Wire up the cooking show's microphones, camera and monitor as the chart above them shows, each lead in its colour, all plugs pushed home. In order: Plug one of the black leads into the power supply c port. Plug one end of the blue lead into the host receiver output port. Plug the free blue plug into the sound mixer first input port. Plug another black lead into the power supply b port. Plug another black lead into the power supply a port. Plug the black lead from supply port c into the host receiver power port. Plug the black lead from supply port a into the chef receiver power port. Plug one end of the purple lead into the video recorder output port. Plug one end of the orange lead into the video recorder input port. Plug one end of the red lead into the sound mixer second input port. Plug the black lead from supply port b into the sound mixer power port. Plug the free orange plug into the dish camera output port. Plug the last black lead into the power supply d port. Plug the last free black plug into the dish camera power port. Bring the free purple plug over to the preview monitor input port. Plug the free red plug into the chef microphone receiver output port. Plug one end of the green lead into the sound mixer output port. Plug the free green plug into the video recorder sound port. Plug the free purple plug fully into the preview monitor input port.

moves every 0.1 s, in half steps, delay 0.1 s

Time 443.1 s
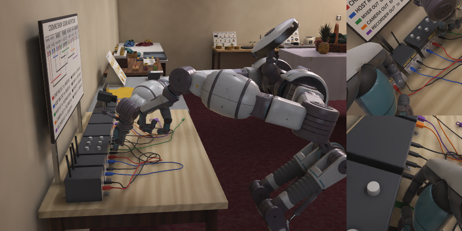C517 R435668641473595482502519598000t523545633i527571635m509556579e516600713 L485619564500600500596500471007t524462633i526422636m508446593e614591517

Rt500499500i500501500
Rt500497500i500503500
Rt499495500i499504500
Rt499497500i499504500
Rt500499500m500500501
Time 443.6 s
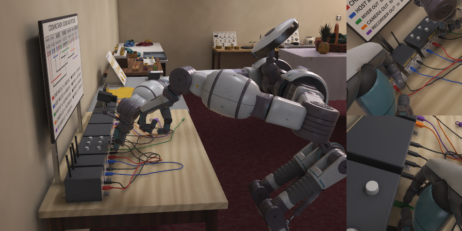C517 R435668641473595482502519598003t523542633i527575635m509556579e516600713 L485619564500600500596500471007t524462633i526422636m508446593e614591517

Rt501500500m500499507
Rm500500507
Rt501499501m500500507
Rm500500507
Rm500499506
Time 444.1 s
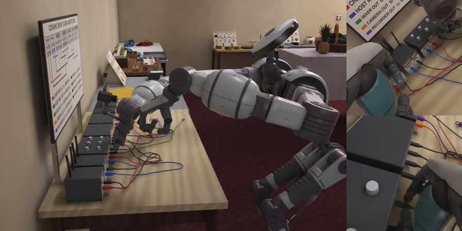C517 R435668641473595482502519598005t523540633i526577635m509555586e516600713 L485619564500600500596500471007t524462633i526422636m508446593e614591517

R500496500m500499505 L501502504t500502500i500498500
R505482504 L506510518502500499500t500504500i500497500
R513466508 L513522535506500498500
R527448513 L522534554510500497500
R539438516 L528544569512500496500
